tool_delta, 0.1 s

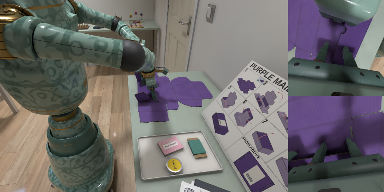R 48 489 706, 20 98 2, 8 0 -100, 56. L 20 469 813, 25 94 -24, -97 22 -14, 41. Base. Camera 505, -1 58 82, 100 1 0

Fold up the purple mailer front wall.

R497501511500498499501 L503504486497496501499 B500500500
